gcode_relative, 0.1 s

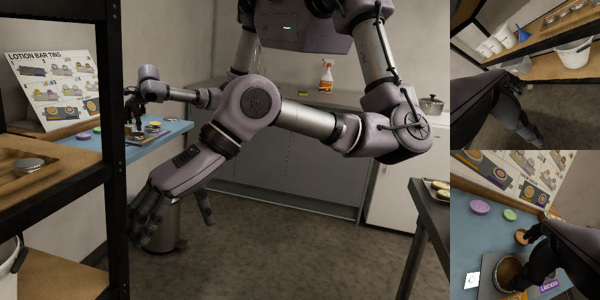R 420 -435 61, 0 0 -100, 28 -96 0, 87, tips 15 -4 124, 25 98 125, 5 98 125, -11 40 66, -27 38 59. L 472 425 138, 0 0 -100, -100 0 0, 96, tips 15 12 123, 26 -105 124, 5 -106 125, -16 -106 122, -40 -102 103. Base. Camera 586 866 424, -38 -87 -33, -92 37 7

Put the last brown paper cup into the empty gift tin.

T1 G91 G1 X6.3 Y-19.2 Z0.1 A0.0 B-0.1 C-2.7 S87.7
